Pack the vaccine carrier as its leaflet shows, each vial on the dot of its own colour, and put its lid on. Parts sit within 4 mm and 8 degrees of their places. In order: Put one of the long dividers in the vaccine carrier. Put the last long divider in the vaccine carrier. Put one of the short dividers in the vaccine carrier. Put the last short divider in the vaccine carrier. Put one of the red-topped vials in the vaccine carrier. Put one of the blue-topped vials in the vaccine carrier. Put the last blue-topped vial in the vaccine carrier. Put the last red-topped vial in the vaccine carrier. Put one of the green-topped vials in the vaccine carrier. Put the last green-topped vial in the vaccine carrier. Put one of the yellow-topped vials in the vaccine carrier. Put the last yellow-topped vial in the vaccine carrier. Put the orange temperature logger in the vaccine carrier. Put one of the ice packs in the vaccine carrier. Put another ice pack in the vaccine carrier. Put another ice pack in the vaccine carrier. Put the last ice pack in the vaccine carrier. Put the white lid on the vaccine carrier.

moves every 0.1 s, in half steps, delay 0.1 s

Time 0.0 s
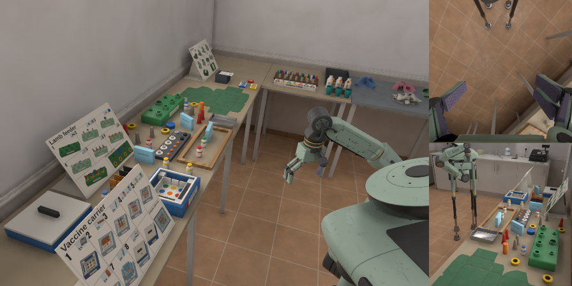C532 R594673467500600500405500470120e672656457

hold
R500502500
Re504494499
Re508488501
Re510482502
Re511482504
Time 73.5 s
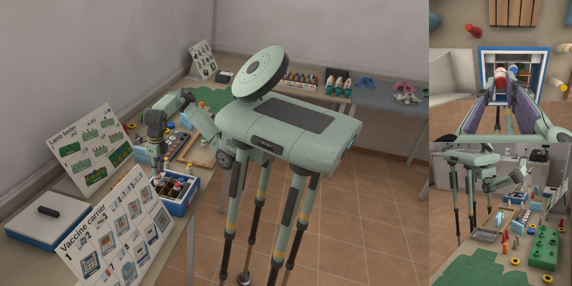C532 R452698500500600500530500595021e472656586

hold
hold
R498518500
R498536500
R498544500
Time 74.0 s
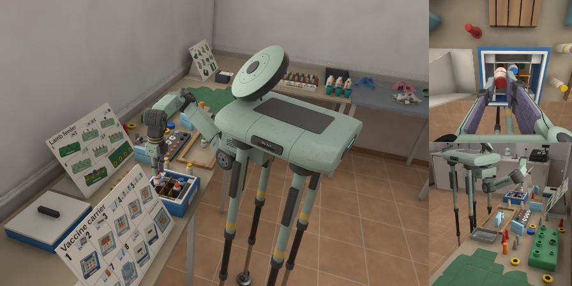C532 R452701500500600500530500595021e472657587

R500542500
R500548500
R500554500
R500548500
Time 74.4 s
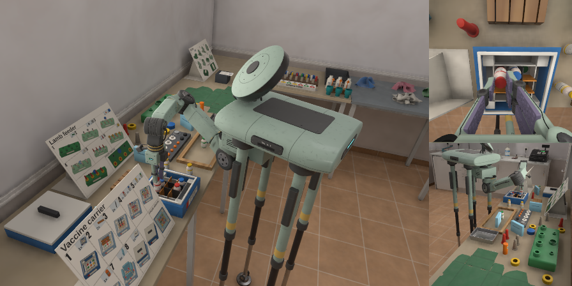C532 R452711500500600500530500595021e471661588

R500536498e491520503
R500520498
R500508500500500500510
R500500500500500500506
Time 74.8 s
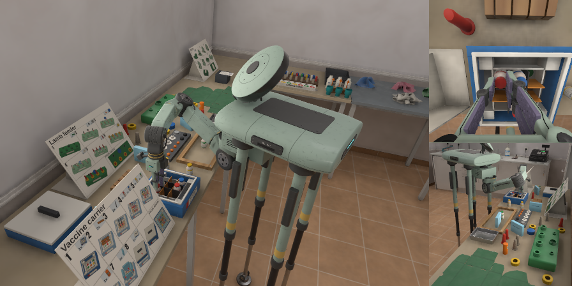C532 R452717500500600500530500595021e469664588

hold
hold
R500494500
R500464502
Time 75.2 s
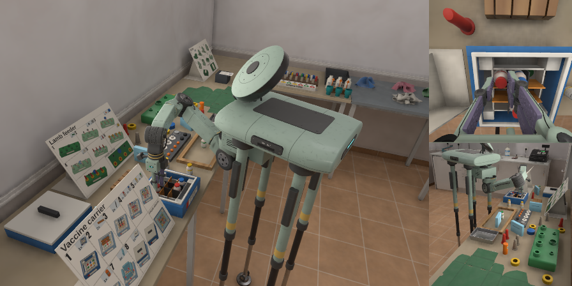C532 R452717500500600500530500595027e469663588

R493432503500498500500
R472416508502488502500
R447418516501478504519
R417444524501466508500
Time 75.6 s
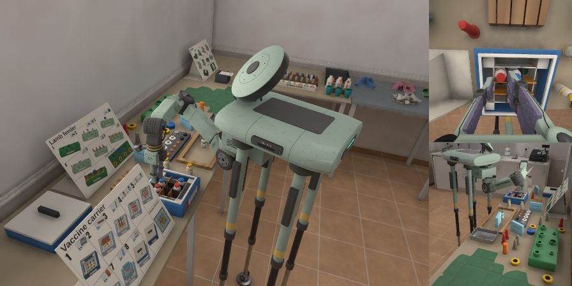C532 R448703501499600500525500597027e471659587

R395470524502456510500e475526490
R387492497502446512500
R391500459500440514500
R411502422498440516500
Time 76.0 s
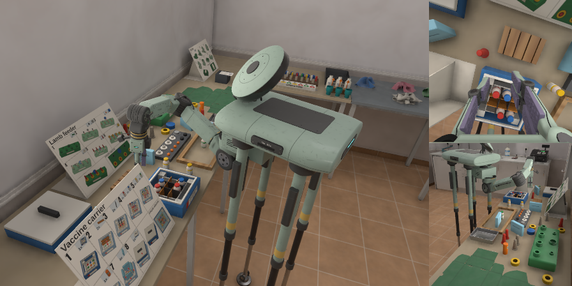C532 R427697502492600499492500600046e463664581

R433502399498444514500
R443502384496448514500
R445500380496450514500
R450500379494450513500e459518409
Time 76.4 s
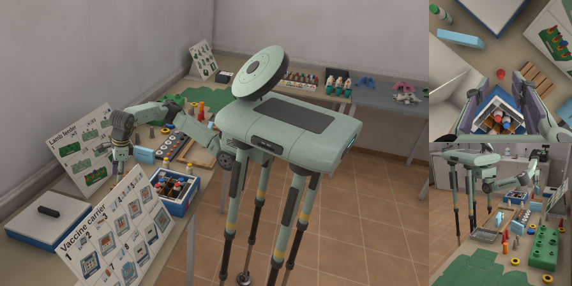C532 R413697481486599492454501589046e453666563

R452502379492450511500
R449502381490450511500
R449502381490450511500
R450502379491450509500
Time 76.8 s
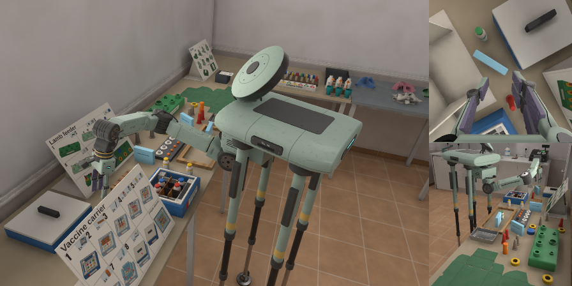C532 R403697457484597481426501567046e447669543

R453506384491450509500
R456516392491454509500
R462530405491460507500
R473542435493474505500
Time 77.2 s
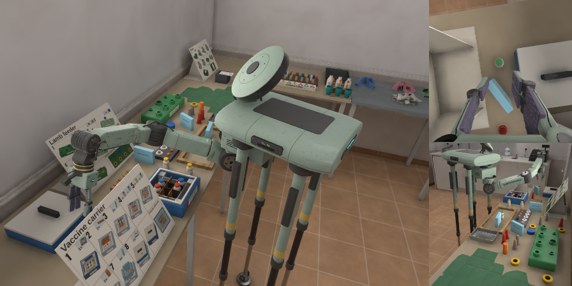C532 R394699434488595471408501539046e446673522

R487548468495488503500
R496532489
R499514496
hold
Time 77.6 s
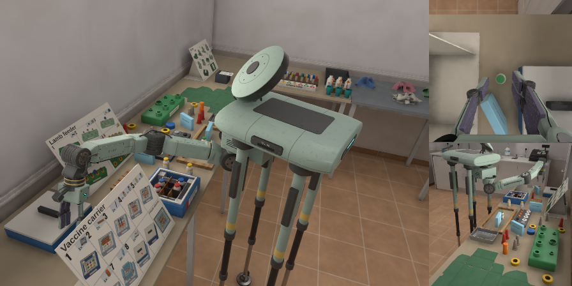C532 R391706428490594467405500531046e446677519

hold
R500538502
R500572502500498500500
R500576502
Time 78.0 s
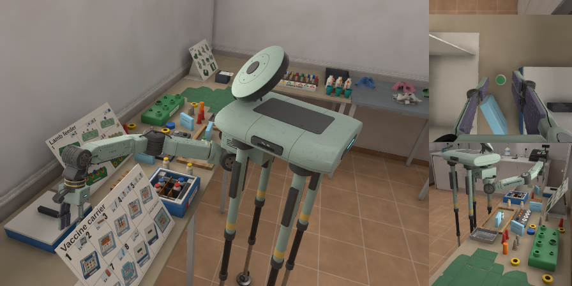C532 R391711428489594467405500531046e444681521

R500556500500500500469
R500530500
R500512500
hold
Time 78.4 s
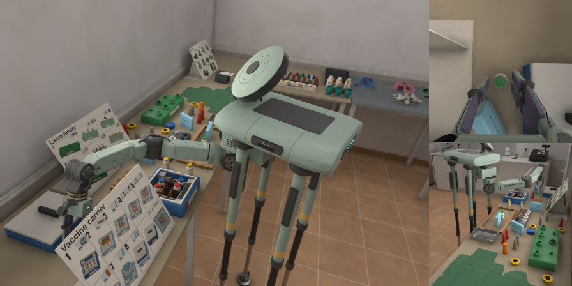C532 R391721428489594467405500531033e444685523

hold
hold
hold
hold
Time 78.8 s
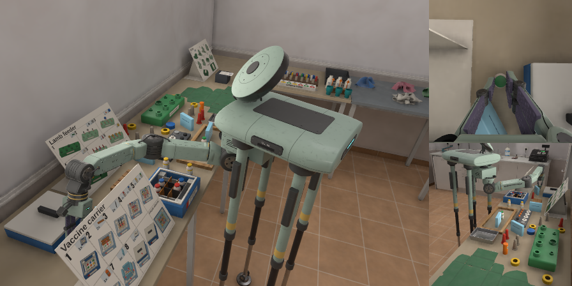C532 R391721428489594467405500531021e443685523

R500494500
R500464500500500500490
R500430500
R502406502
R504404511
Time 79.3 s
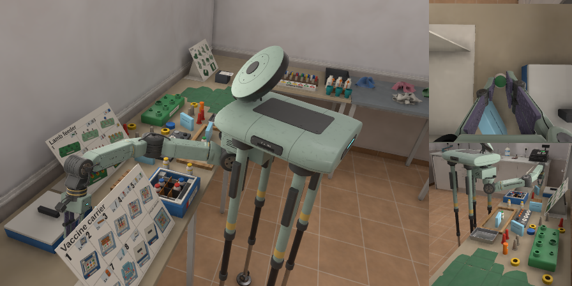C532 R391712428490594467405500531021e445678521

R516420539
R532440572e499482575
R541468599
R546488610
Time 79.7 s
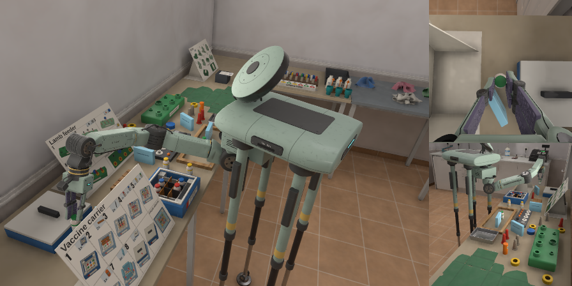C532 R396696438488594467405499531021e445673534

R549500615
R551502619
R551502617
R551502619
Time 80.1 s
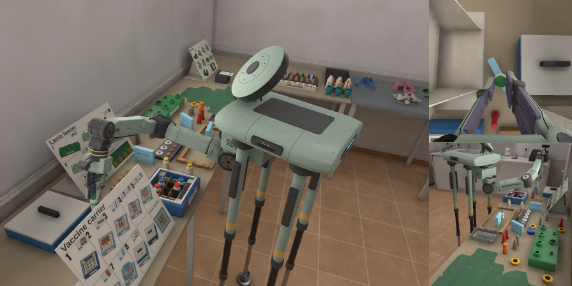C532 R407696465488594467405499531021e449675560

R549502615e537526603
R551502619
R554502613
R560502610
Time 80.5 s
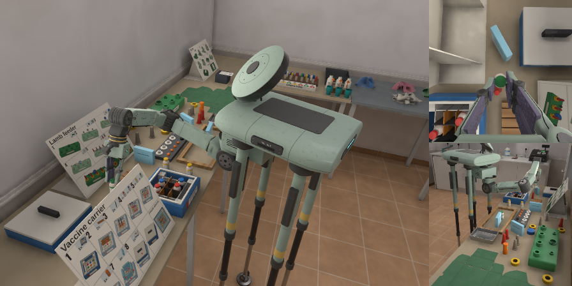C532 R416696486488594467405499531021e458680582

R579502593
R597502567
R615502532
R621500500e530500529
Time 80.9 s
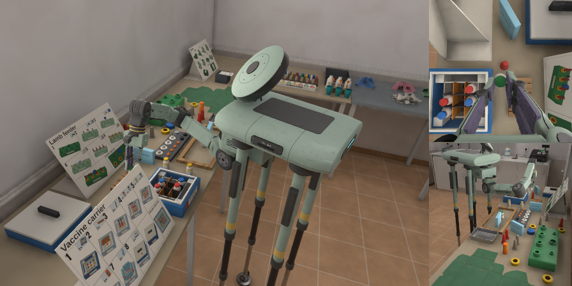C532 R433696503488594467405499531021e470683597

R622502480e516492513
R613504477501498496500e509488505
R586514481
R557520486
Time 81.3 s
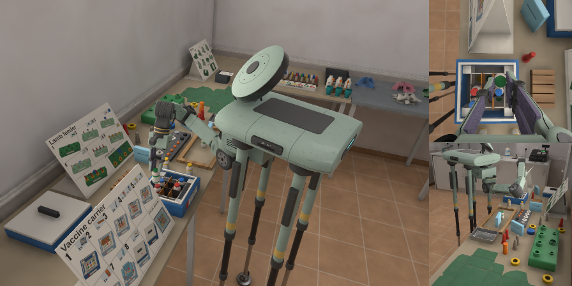C532 R457696500489594468405499530021e473681599

R528516492
R509506497
hold
hold
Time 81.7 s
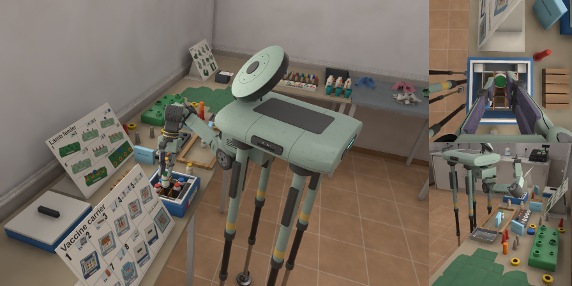C532 R462699499490594467405500530021e473682600

R502518500
R502536498
R502544498
R500542500
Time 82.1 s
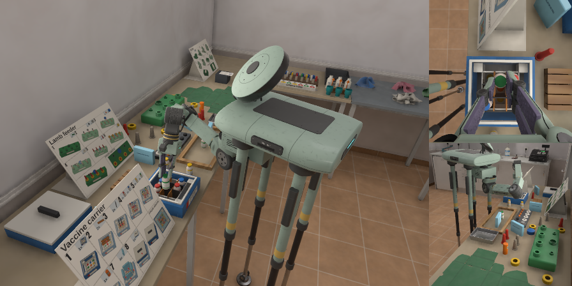C532 R462704499490594467405500530021e474685601

R500548502
R500554500
R502548500
R502536500
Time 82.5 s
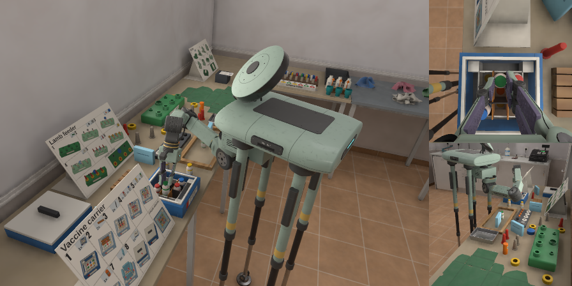C532 R462714499490594467405500530021e475691602

R500518500
R500506500500500500510
R500500500500500500505
hold
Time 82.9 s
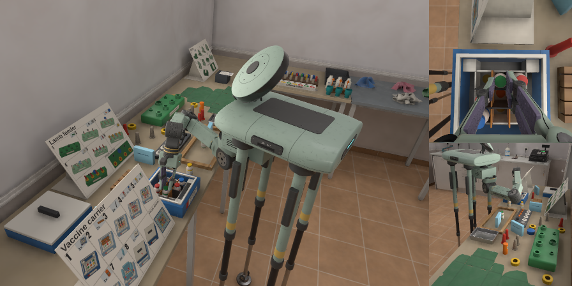C532 R462718499490594467405500530027e475693603

hold
R500494500
R500464502e493486493
R503434509500500500520
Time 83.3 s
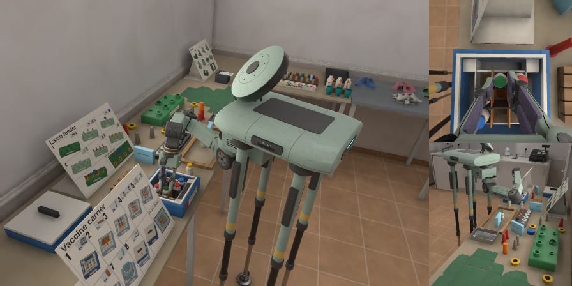C532 R462716499490594467405500530026e475691602

R514430539502500498500
R525448573507500497500
R533470600509500497500e579504555
R537490613510500498500e615498566
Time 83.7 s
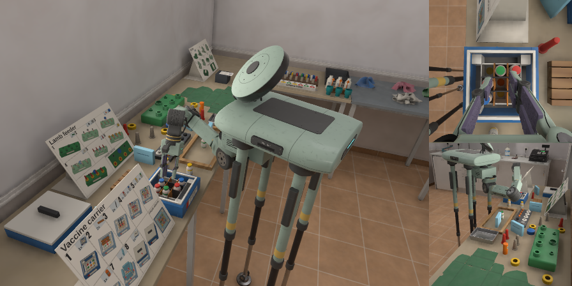C532 R466704509490595470405500530042e484688609

R541498617511500496500e653480570
R542500620511500496500e681466558
R542500620511500496500e682472540
R542502622513500496500e683474520
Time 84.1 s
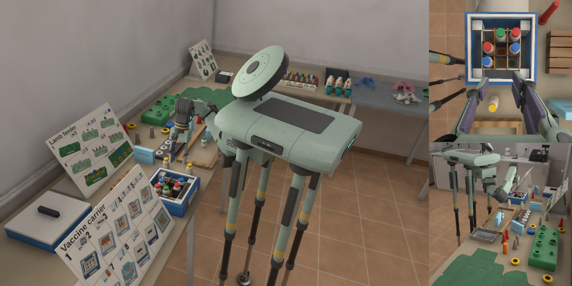C532 R474703534492597476405500531046e519684621

R539502617511500496500e677468497
R540502621511500496500e682458475
R542500624513500496500e671448455
R540500619513500496500e651442440
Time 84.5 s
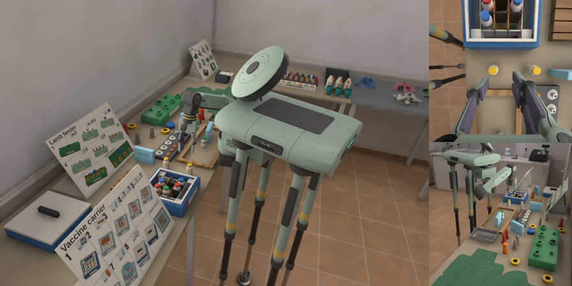C532 R483703562495599484405500530046e556677618

R540500619513500496500e625454438
R540500619512500498500e598466440
R540500621512500498500e579470443
R539500617511500496500e555478456
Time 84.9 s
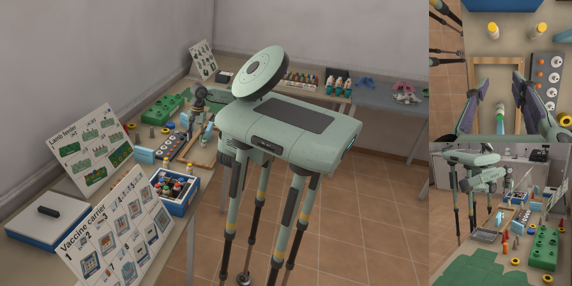C532 R491703584497600491405500530046e578669606

R539502617513500496500e543478460
R537504613513500496500e531488472
R528512583e518504489
R518520557506500499500
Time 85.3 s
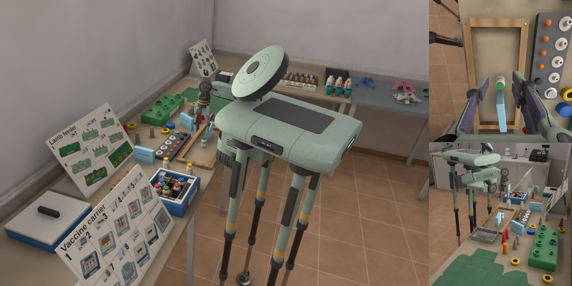C532 R498704607499600497405500531046e586668600

R506516527
R500506510504500499500
hold
hold
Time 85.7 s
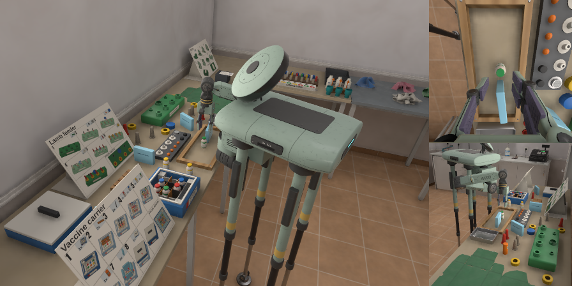C532 R500706613500600500405500530046e586669600

R498538498
R501572496
R500576498
R500556498500500500469
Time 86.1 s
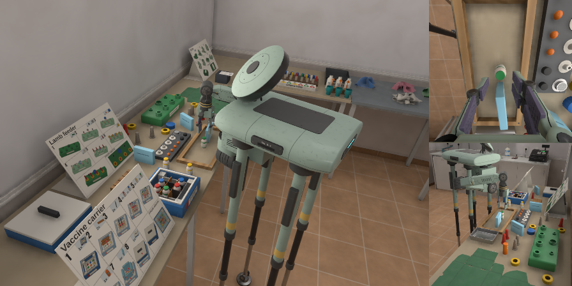C532 R500716612500600500405500530046e588675601

R500528500
hold
R500500500
hold
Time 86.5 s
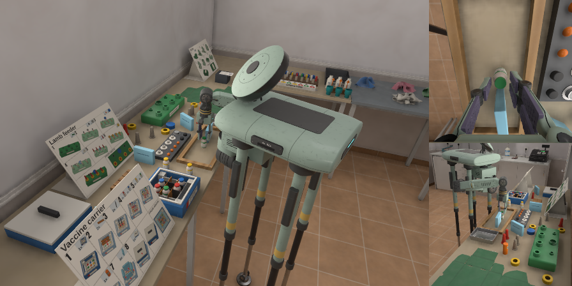C532 R500721612500600500405500530028e588676601

hold
hold
hold
R500494500500500500491
R500462500
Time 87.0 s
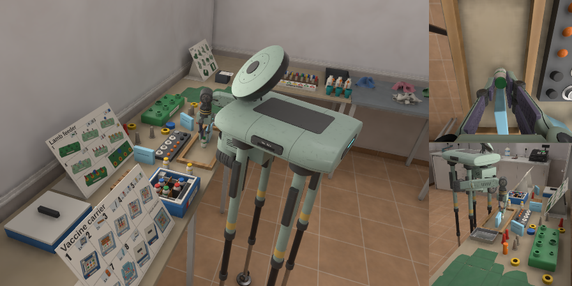C532 R500721612500600500405500530021e588676601

R498428498
R492406487
R486404470e479440491
R473424439
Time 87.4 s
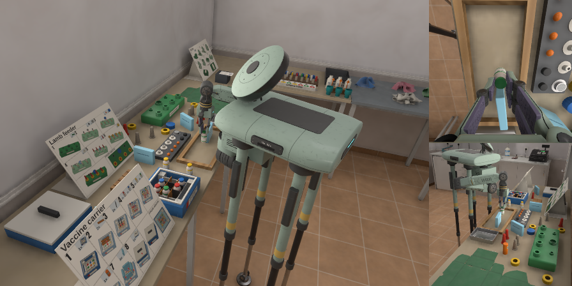C532 R499705610500600500405500530021e585667600

R459446411
R450470393e448468520
R448488387e436490537
R445498380e421492543
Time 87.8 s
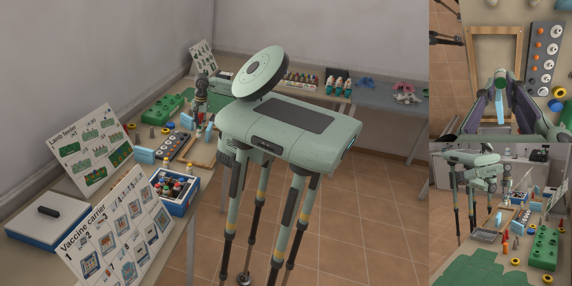C532 R491695591500600501405500530021e574659603

R445500380e407486540
R445500380e396476533
R445502382e382478529
R444502378e358486527
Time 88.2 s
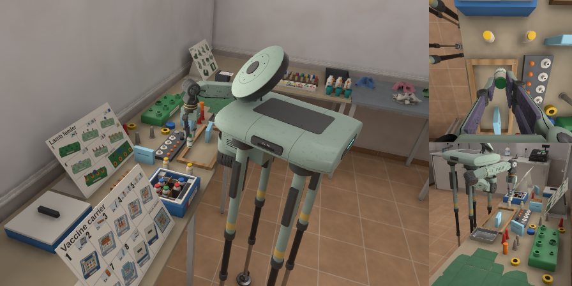C532 R479695567500600501405500530021e552654610

R444502378e337502524
R444502378e323504507
R443502380e320508489
R445500380e323510469
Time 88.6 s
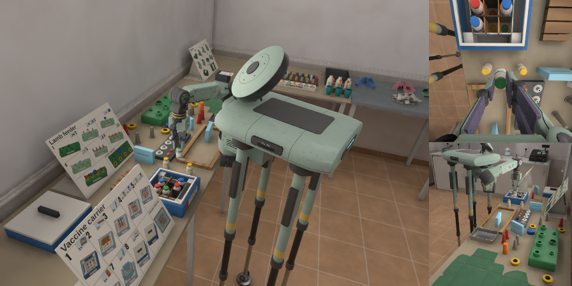C532 R468695541500600501405500530021e517653610

R450502389e341516455
R461512413e383514458
R473522441e423516472
R486518472e461514488
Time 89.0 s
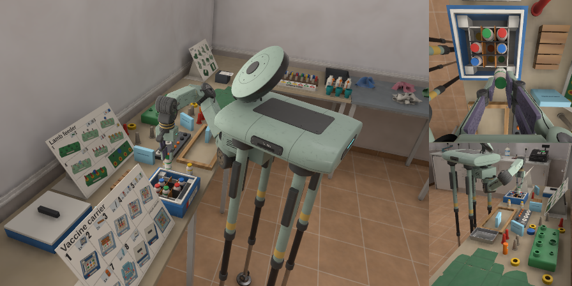C532 R459697521501600501405500530021e491655601

Re488510498
hold
hold
hold
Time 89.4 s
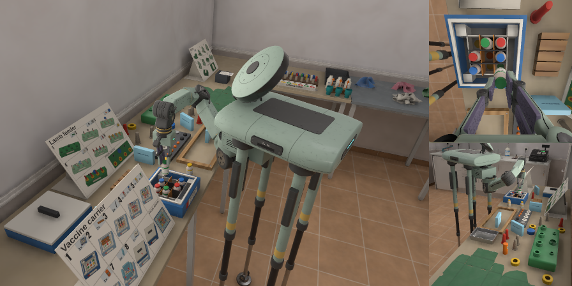C532 R458698519500600500405500530021e490657601

hold
R500518500
R500536498
R500544498
R500542498
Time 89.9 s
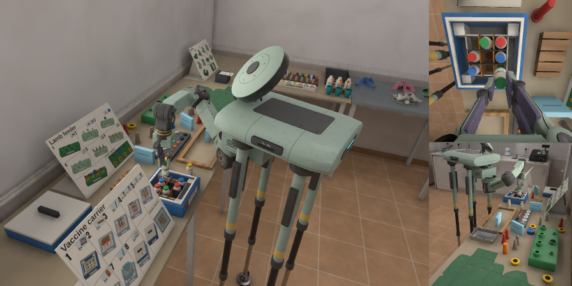C532 R458703519500600500405500530021e489659602

R500548500
R502554500
R502550502
R500536500
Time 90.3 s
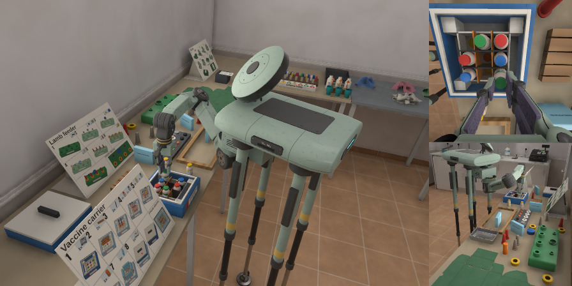C532 R458715519500600500405500530021e488663603

R500518500
R500506500500500500510
R500500500500500500506
hold
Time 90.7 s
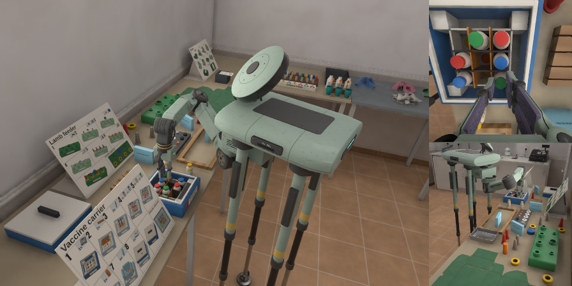C532 R458717519500600500405500530027e488663604

R500498500
R500494500
R502468498
R505442491500502500500
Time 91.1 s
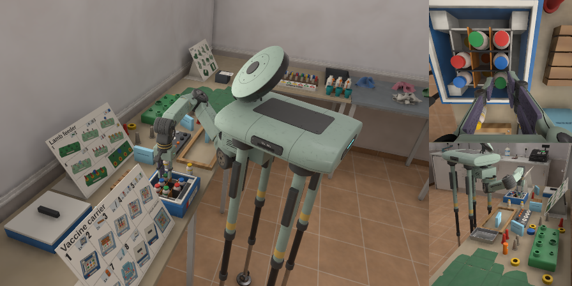C532 R458716518500600500405500530027e488662603

R520440465504504499500e473472467
R534452438509508497519e440476444
R545472416511510496500e415480420
R551488407511510496500e409486407
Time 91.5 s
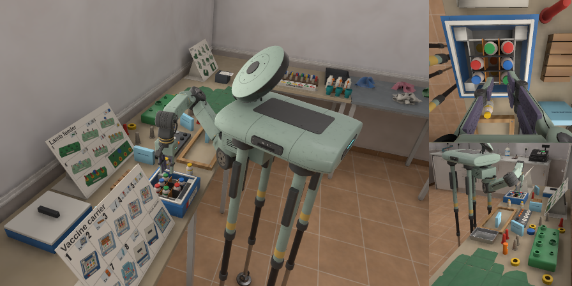C532 R463705510501600504406499534028e478657593

R556498401511510496500e413484394
R554500401509512495500e417496384
R551500407509512495500e421510381
R547500414509510495500e441504386
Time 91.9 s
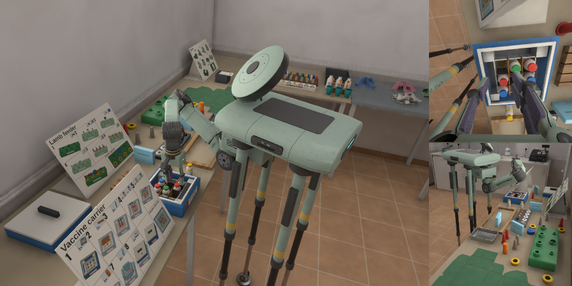C532 R475704489504599511409499542046e461656568

R539500429507508495500e460502405
R530500448503506496500e470510431
R516500474e481514463
hold
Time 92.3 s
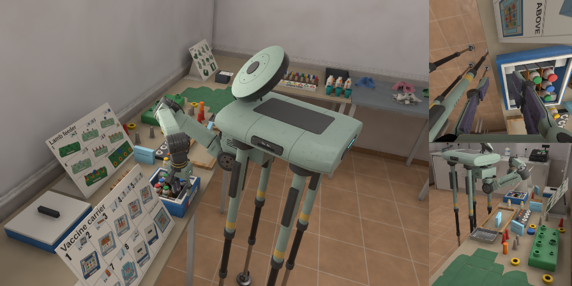C532 R482704476508599515411500546046e454657553

R500500500500500500500
hold
B501499499
B504495491
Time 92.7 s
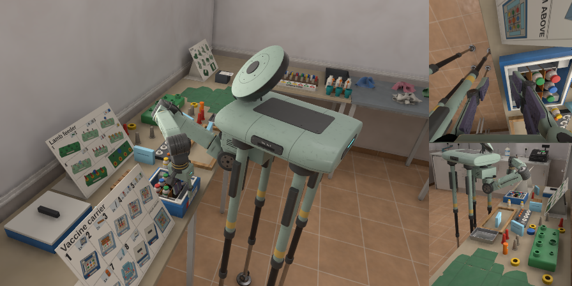C532 R482704476508598516411500546046e454657553

B511487476
R499500504 B518478460
B524470446
B528465438
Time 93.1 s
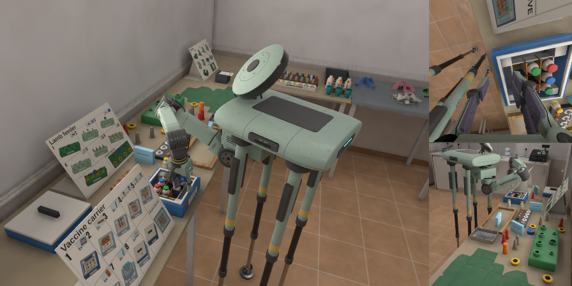C532 R480704492509598515415499553046e460657576

B530462433
B529463435
B526467440
B520474453
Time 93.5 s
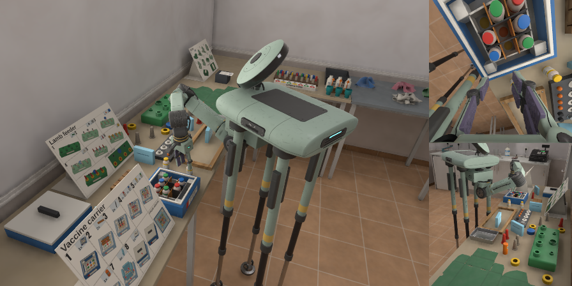C532 R481704531512599513427500569046e477657616

B514482467
B507491484
hold
hold
